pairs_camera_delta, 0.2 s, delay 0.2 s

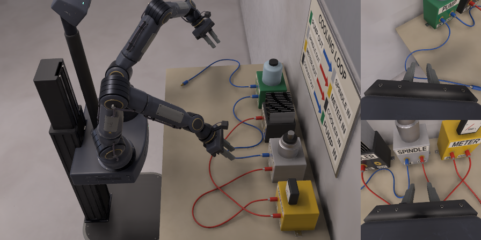R 195 127 1602, 69 53 50, -6 72 -69, 32. L 176 -385 2096, 64 72 28, -59 69 -42, 29. Base. Camera 1386, -6 -69 -72

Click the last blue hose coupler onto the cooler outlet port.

R: position x=+0 y=+0 z=+0 | L: position x=-22 y=+22 z=-11 rotation rx=+0.3 ry=+11.2 rz=+13.6 | base forward=+0 left=+0 turn_left=+0.0
